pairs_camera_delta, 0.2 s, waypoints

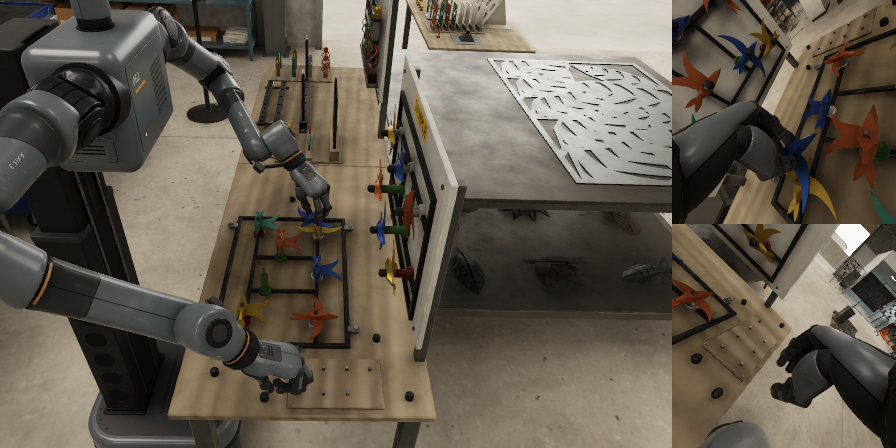R -98 290 892, -2 78 62, 98 -9 15, 26, tips 16 25 124, 25 68 125, 6 68 124, -13 40 66. L -59 -30 1326, 9 75 65, -77 -36 52, 16, tips 17 -30 123, 25 -62 124, 6 -62 124, -14 -42 56. Base. Camera 913, 4 -79 -62

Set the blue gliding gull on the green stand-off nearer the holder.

R: position x=+0 y=+0 z=+0 grip=+1 thumb thumb_x=+0 thumb_y=+0 thumb_z=+0 index index_x=+0 index_y=+0 index_z=+0 middle middle_x=+0 middle_y=+0 middle_z=+0 ring ring_x=+0 ring_y=+0 ring_z=+0 | L: position x=-30 y=+22 z=-46 rotation rx=+0.2 ry=-7.7 rz=-6.4 grip=-14 thumb thumb_x=+2 thumb_y=-10 thumb_z=-3 index index_x=+0 index_y=+4 index_z=-1 middle middle_x=+0 middle_y=+4 middle_z=-2 ring ring_x=+0 ring_y=+0 ring_z=+0 | base forward=+0 left=+0 turn_left=+0.0
